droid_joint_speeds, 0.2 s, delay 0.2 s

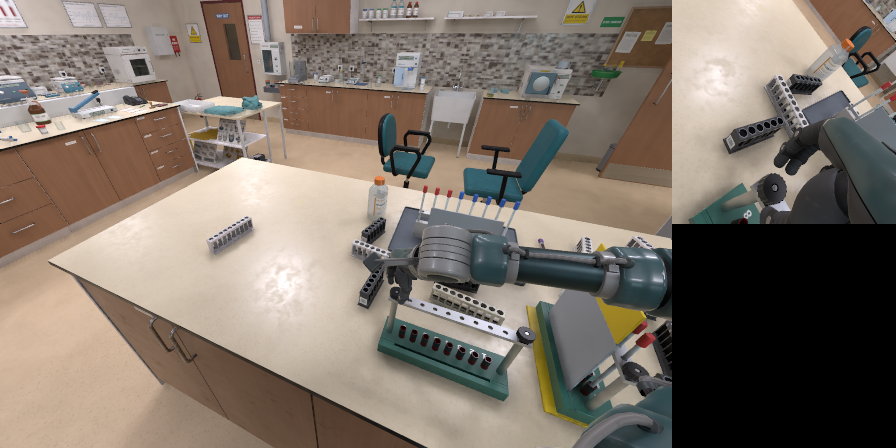R joints 45 97 -54 133 52 -66 73, 414 -358 195, 0 0 -100, 92 -40 0, 39, tips 15 20 124, 24 74 125, 7 75 125, -10 41 59, -22 39 54. Torso joints 899. Base. Head -29 35. Camera 129 -49 657, 71 -39 -58, -48 -88 0

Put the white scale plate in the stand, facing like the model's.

[0.16, -0.39, 0.26, -0.57, 0.09, -0.33, -0.33, 0.59, 0.000, 0.000, 0.000, 0.000, 0.000, 0.000, 0.000, 0.000, 0.000, 0.000, 0.000, 0.006, 0.003, -0.003, 0.007, 0.000, 0.000, 0.000, 0.00, 0.00, 0.00]
